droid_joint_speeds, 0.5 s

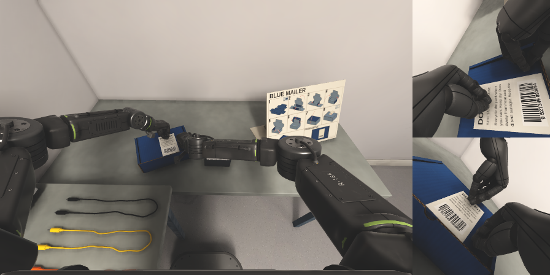R joints 65 9 -98 78 16 -44 73, 561 110 88, 21 14 -97, 84 49 25, 0, tips 12 39 103, 17 44 106, 4 42 105, -11 42 102, -23 44 92. L joints 82 40 -112 74 100 -27 -10, 606 191 99, -5 0 -100, -78 63 4, 0, tips 11 -39 103, 19 -43 105, 2 -43 106, -11 -42 102, -23 -44 92. Torso joints 802. Base. Head 0 50. Camera 129 0 668, 64 0 -77, 0 -100 0

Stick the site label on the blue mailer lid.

[0.00, 0.00, 0.00, 0.00, 0.00, 0.00, 0.00, 1.00, 0.000, 0.000, 0.000, 0.000, 0.000, 0.000, 0.000, 0.000, 0.000, 0.000, 0.000, 0.000, 0.000, 0.000, 0.000, -0.07, -0.02, 0.02, -0.05, 0.01, 0.03, -0.05, 1.00, 0.000, 0.000, 0.000, 0.000, 0.000, 0.000, 0.000, 0.000, 0.000, 0.000, 0.000, 0.000, 0.000, 0.000, 0.000, 0.000, 0.000, 0.000, 0.000, 0.00, 0.00]
